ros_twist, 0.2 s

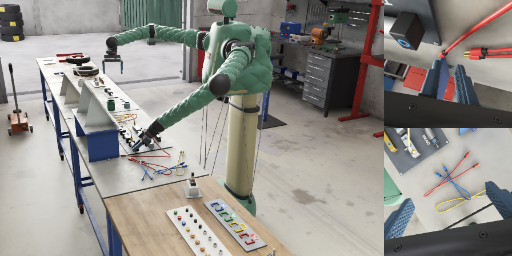R 740 -376 1190, 10 31 -95, 94 -33 0, 110. L 794 238 880, 67 -26 -70, 25 96 -12, 22. Base. Camera 1395 2230 1866, -41 -83 -38, -90 43 2

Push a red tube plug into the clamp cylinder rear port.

right_twist: {linear: {x: 0.005, y: -0.003, z: -0.004}, angular: {x: 0.00, y: 0.00, z: 0.00}}
right_gripper: {position: 0.110}
left_twist: {linear: {x: 0.119, y: -0.063, z: -0.054}, angular: {x: 0.22, y: -0.25, z: -0.58}}
left_gripper: {position: 0.022}
cmd_vel: {linear: {x: 0.000, y: 0.000}, angular: {z: 0.00}}
